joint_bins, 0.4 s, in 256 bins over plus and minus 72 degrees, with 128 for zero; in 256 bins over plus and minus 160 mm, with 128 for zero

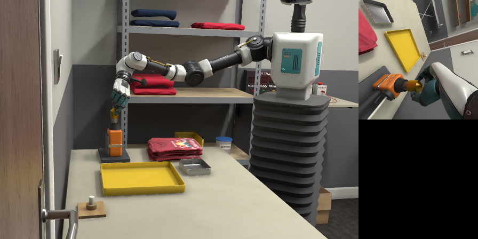R joints 49 49 50 65 -76 -90, 556 -614 207, 36 -29 -89, 63 78 0, 18, tips 15 23 124, 15 68 125, 7 45 63, -10 42 56, -22 41 51. Torso joints 392. Base. Camera 1970 397 539, -88 -44 -20, -46 89 4

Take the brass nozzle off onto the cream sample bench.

128 128 129 128 128 129 8 128 128 128 128 128 128 128 128 128 128 128 128 128 128 128 128 128 128 128
